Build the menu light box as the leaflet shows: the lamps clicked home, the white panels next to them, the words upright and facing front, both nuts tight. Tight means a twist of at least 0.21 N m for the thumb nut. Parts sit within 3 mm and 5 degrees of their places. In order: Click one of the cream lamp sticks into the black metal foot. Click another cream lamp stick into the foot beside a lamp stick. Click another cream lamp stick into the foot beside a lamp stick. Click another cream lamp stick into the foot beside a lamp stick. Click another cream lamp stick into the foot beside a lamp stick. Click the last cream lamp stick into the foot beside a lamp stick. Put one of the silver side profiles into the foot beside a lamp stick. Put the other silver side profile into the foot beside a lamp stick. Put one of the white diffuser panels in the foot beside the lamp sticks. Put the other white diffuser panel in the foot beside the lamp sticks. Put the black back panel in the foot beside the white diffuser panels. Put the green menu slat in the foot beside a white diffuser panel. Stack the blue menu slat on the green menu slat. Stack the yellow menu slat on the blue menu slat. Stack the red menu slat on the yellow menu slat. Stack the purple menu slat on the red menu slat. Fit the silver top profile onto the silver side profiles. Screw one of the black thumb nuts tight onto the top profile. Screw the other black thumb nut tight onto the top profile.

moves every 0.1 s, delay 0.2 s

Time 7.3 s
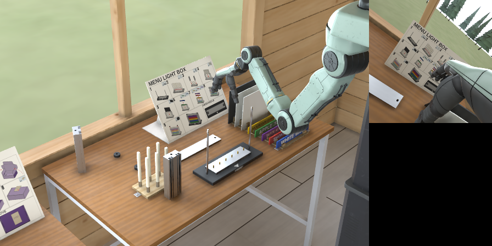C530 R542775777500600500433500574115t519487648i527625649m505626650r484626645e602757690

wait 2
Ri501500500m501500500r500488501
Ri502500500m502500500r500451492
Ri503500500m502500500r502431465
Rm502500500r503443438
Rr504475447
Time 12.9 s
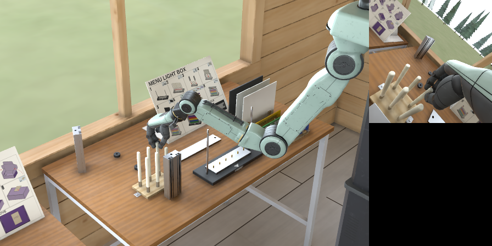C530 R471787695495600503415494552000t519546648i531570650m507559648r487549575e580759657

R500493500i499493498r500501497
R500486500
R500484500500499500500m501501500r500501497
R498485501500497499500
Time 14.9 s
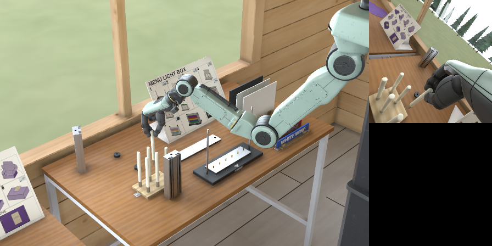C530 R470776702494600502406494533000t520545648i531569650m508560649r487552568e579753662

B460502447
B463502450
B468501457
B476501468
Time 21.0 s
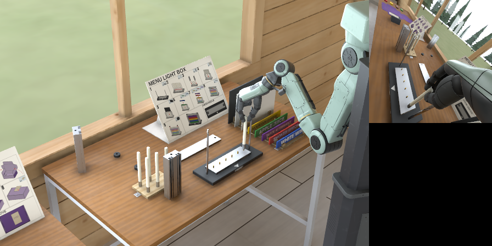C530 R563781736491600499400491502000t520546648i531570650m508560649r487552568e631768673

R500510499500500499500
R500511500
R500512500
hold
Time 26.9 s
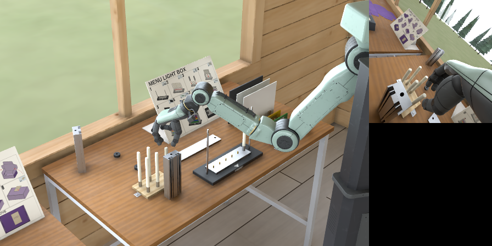C530 R479779686494600502404494528032t519531649i531582650m508582650r487548579e590756662

R500518501t500505500i500496500m500495500
R500515500t500504500i500496500m500495500
R500510500t500504500i500496500m500495500
R500505500t500504500i500496500m500495500
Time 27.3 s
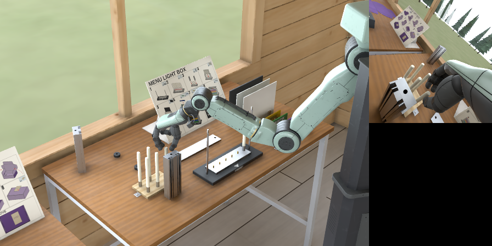C530 R479786686494600502404494528020t519537649i531577650m508576650r487548579e592757661

Rt500504500i500496500m500495500
Rt500505500i500495500m500495500
Rt500505500i500495500m500495500
Rt500505500i500495500m500495500
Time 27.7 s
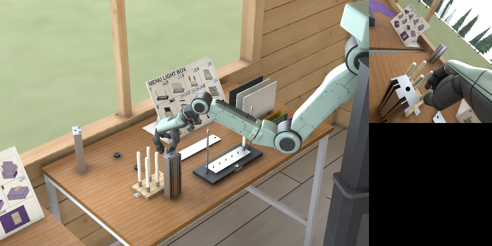C530 R479787686494600502404494528010t519542649i531572650m508569650r487548579e593758661

Rt500502499i499499499m500499499
Rt501506498i499498499m500498498r500500499
Rt501511496i499496498m500496497r500500496
Rt501513495i499494498m500494497
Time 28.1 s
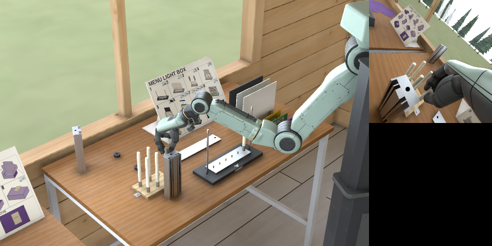C530 R479787686494600502404494528005t520544649i531570650m508567650r487548579e593758661

Rt501512496r500500496
Rr500500497
Rr500500497
Rr500501497
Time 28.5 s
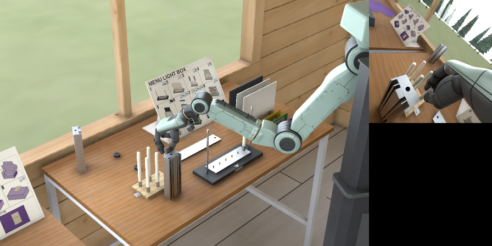C530 R479787686494600502404494528003t520546648i531569650m509566649r487548574e593758661

R500499500
R501492500r500501497
R501485500
R502484502500501500500r500501497
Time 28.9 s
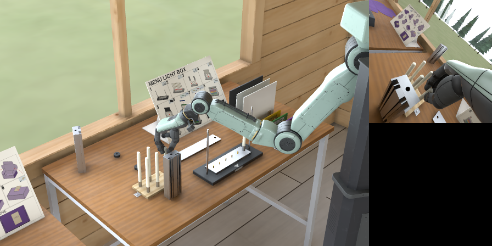C530 R479786686494600502404494528003t520546648i531569650m509566649r487549571e593757661

R506487504500502499500
R515489512500504500500
R524489520500506500500i499494498r500502499
R533490526500507500500
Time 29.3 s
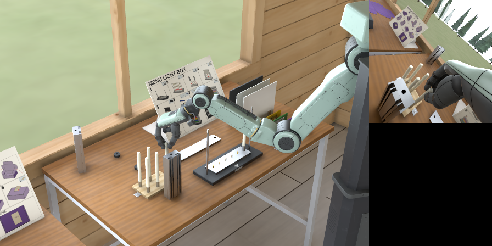C530 R481780687494600502405494531003t520546648i531569650m509566649r487550568e593758662

R539490532500508500500
R542492534500508500500
R542492533500508500500
R543493532500509500500
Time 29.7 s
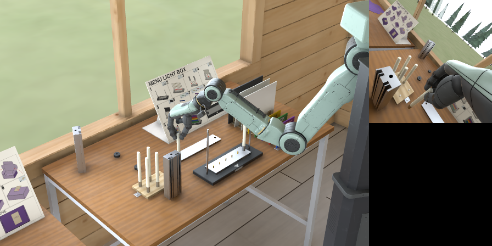C530 R496776700493600502409493541003t520546648i531569650m509566649r487552567e602762664

R544494531500510499500
R546495528500510499500
R547496525500510500500
R549498522500509500500
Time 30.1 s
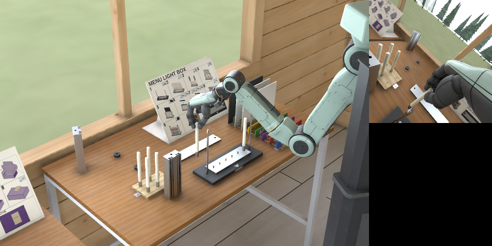C530 R515773713493600503416492553003t520546648i531569650m509566649r487552567e613766666

R551500520500509499500
R551502518500509499500
R550505515500508500500
R543508512500507500500
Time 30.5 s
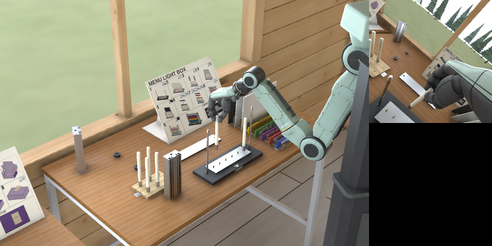C530 R540772724492600504425492566003t520546648i531569650m509566649r487552567e625769663

R534510509500505499500
R519512505501503499500
R507513502501502499500
R502508500
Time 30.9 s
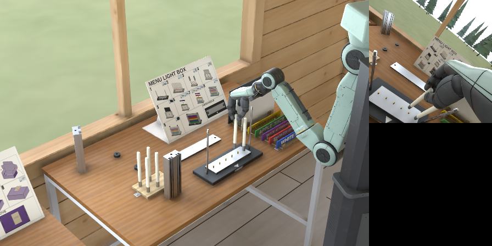C530 R554776728492600504431491571003t520546648i531569650m509566649r487552567e634771658

hold
R500500500
hold
hold
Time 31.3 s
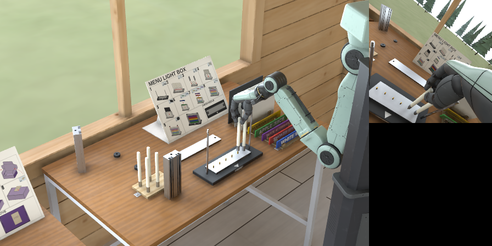C530 R555778728493600505431491572003t520546648i531569650m509566649r487552567e635771656

R500501500
R500502500
hold
hold
hold
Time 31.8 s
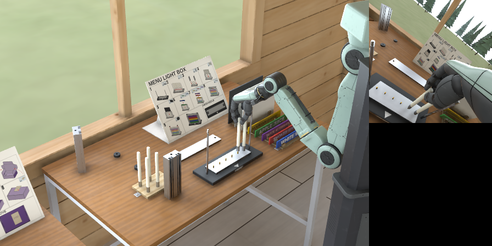C530 R555779728493600505431491572003t520546648i531569650m509566649r487552567e636771656

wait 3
R500499499
hold
R500500500
hold
hold
R500501500
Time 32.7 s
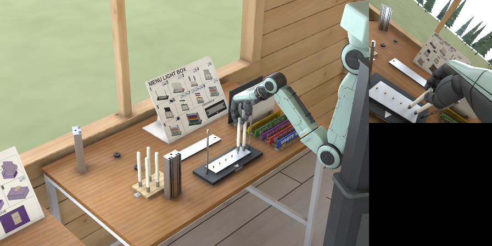C530 R555779728493600505431491572003t520546648i531569650m509566649r487552567e636771656

Rt500511497i498493498m499496499
R501502500
R500504500
R500504500
R500504500
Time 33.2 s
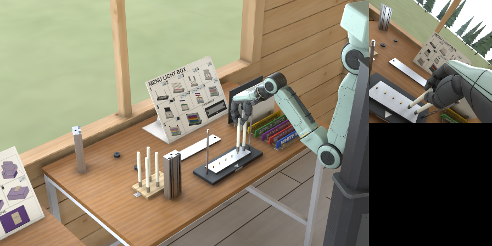C530 R555780728493600505431491572002t519546648i531569650m508566650r487552567e636771656

R500505500
hold
hold
R501501500
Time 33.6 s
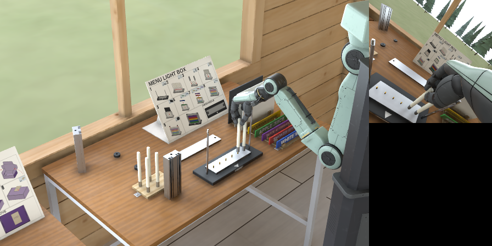C530 R555780728492600505431491572002t519547648i531569650m508565650r487552567e636771656

R501498500
R500496500
R500494500
R500496500
hold
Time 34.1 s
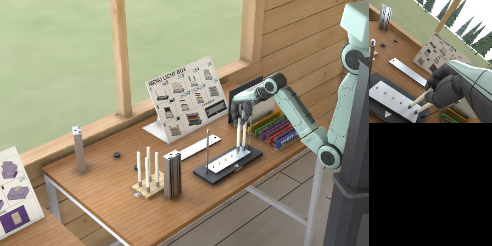C530 R555779728493600505431491572002t519546648i531569650m508566650r487552567e635771656

hold
R500501500
R500502500
R500503500
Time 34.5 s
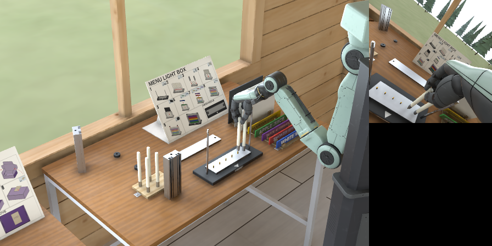C530 R555779728493600505431491572002t519546648i531569650m508566650r487552567e635771656

R500503500
R500504500
R500504500
R500504500
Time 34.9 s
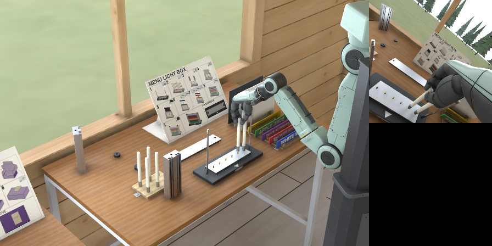C530 R555780728493600505431491572002t519546648i531569650m508566650r487552567e636771656

R500504500
hold
hold
hold
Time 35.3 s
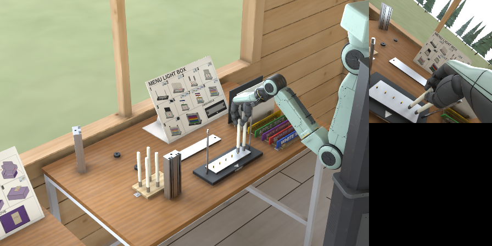C530 R555781728492600505431491572002t519547648i531569650m508566650r487552567e636771655

R501505500
R501508500500500501500
R501510500
R501511500
R500512500
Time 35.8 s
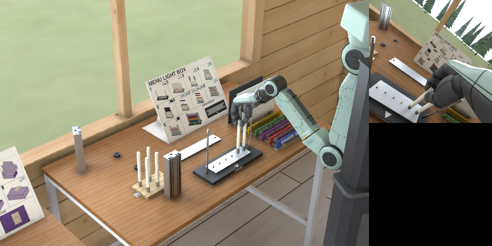C530 R555782728491599506432490572001t519547648i531569650m508565650r487552567e638772654

R500512500
R500509499
hold
Rt503507497m500501500
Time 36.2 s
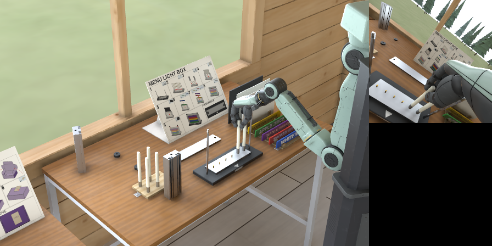C530 R555785728491599506432490572000t518548648i531570650m507562648r487552567e639772653

Ri498491496
R500503500
R500505500
R500507500
hold
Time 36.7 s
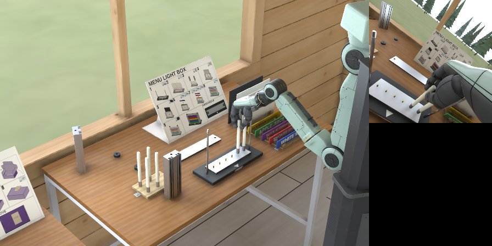C530 R555785728491599506432490572000t518548647i531570649m507562648r487552567e639772653

hold
hold
R500502500m501502502
R501497500
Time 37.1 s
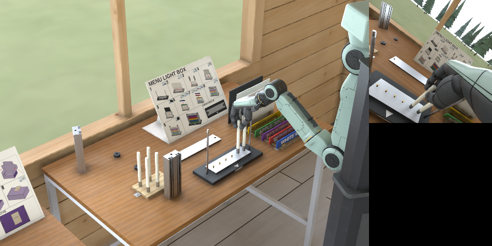C530 R555786728491599506432489572000t518548647i531570649m507562647r487552567e639772653

R500492500
R500488500t503506499i498492498m500503501
R500486500m500502501
R500488499i498490497
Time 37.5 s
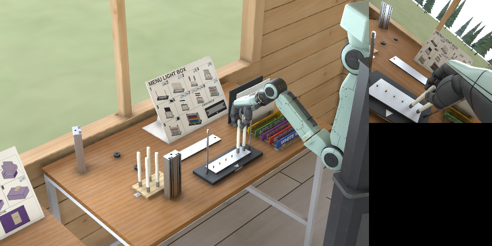C530 R555783728491599505431490572000t519548647i531570650m508562648r487552567e638772654

R500488500t503504499i498491497m500503501
R500489500
R500490500
R500491500
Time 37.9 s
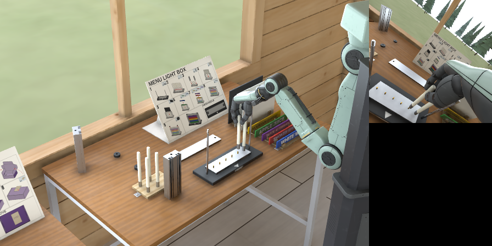C530 R556778728491599505432490572000t519548648i532571650m507563648r487552567e636771656

hold
hold
hold
R500500500
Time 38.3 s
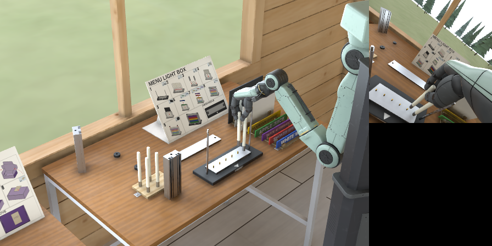C530 R556775728492600505431490572000t519548648i532571650m507563648r487552567e634771657

R500500500499500500500
R500502497498500500500
R501504494498500500500
R501503495498500500500
hold
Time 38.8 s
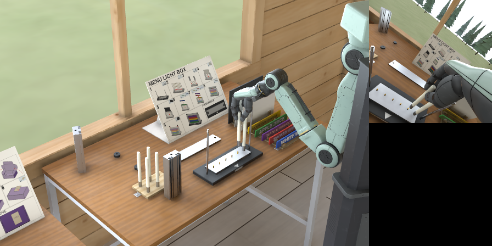C530 R556776727492600503431492572000t519548648i532571650m507563648r487552567e635771657

hold
hold
R500501501
R499501501
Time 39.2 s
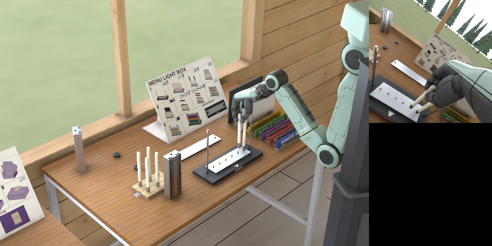C530 R556776726492600502431493572000t519548648i532571650m507563648r487552567e635771657

R500502501
R500503501
R500504500
R500504500
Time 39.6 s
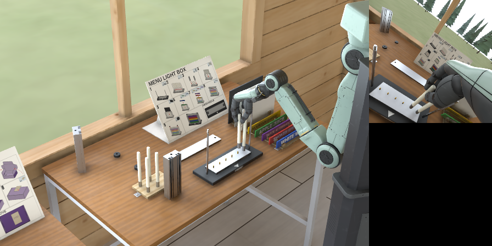C530 R556778727492600502431493572000t519548648i532571650m507563648r487552567e635771657

hold
hold
hold
R501502503499500501500
R501504505497500501500
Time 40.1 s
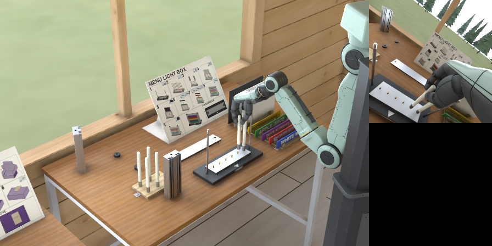C530 R556778727492600502431493572000t519548648i532571650m507563648r487552567e636771656

R501506505497500501500
R500507503498500500500
R500508501
R500507500
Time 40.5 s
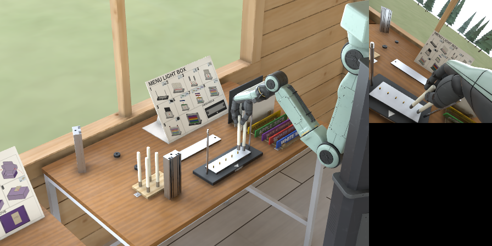C530 R556781728490600499432494573000t519548648i532571650m507563648r487552567e635771657

R500505500
hold
hold
R500503500
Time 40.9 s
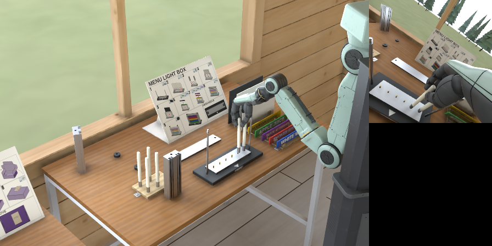C530 R556783728491600498432495573000t519548648i532570650m507563648r487552567e636771657

R500505499
hold
Rt504506498i497490497
Rt504508497i497489496m501502501
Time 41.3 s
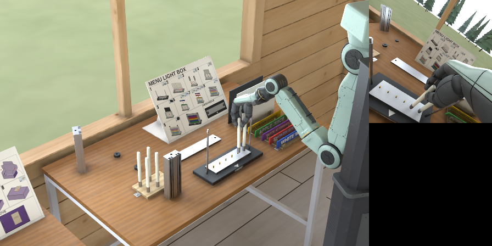C530 R556783728490600499432494573000t519548648i531570650m507563648r487552567e636771656

Ri498490497
hold
R501500500m500502502
R501496500
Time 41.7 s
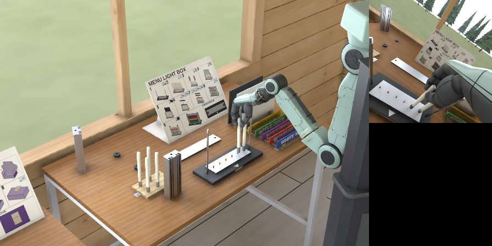C530 R556783728490600499432494573000t520548647i532570650m508563648r487552567e636771656

R500492500
R499489500t503504499i497492497m501503501
R500489500
R500489500i498493497
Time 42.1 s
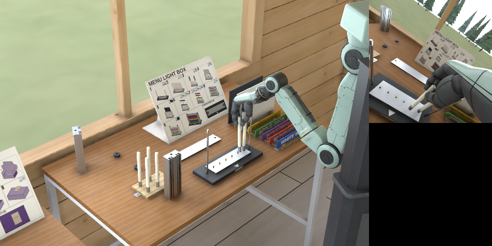C530 R556780728491600498432495573000t520548648i532570650m508563649r487552567e635771658

R500489500t502505499
R500490500
R500491500i498491497
R500493500
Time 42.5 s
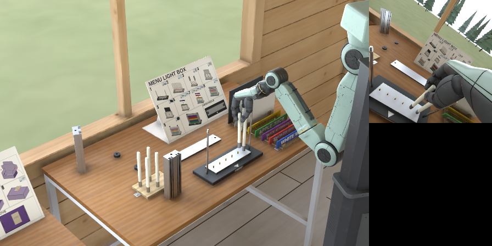C530 R556776728491600498432495573000t520548648i531571650m508563648r487552567e633771660

R500496500
hold
hold
hold
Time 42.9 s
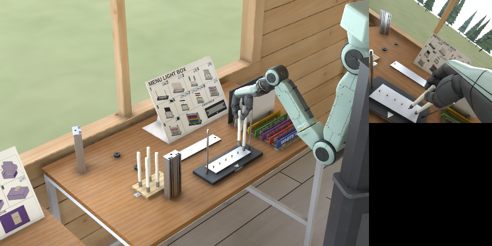C530 R556774728491600498432495573000t520548648i531571650m508563648r487552567e632771661

R499502503
R498503506
R499502505
hold
hold
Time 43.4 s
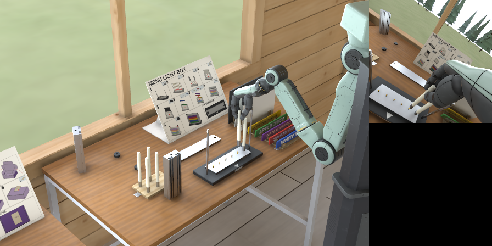C530 R555774730491600498431495573000t520548648i531571650m508563648r487552567e632770661

hold
hold
R500501500
R500503500t501504498
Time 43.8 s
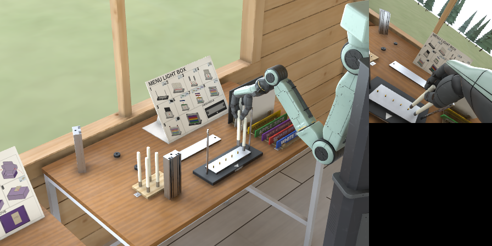C530 R556775730491600498431495573000t520548648i531571650m508563648r487552567e632770661

R500504500
R500504499
R500503499
R500502500t501504499
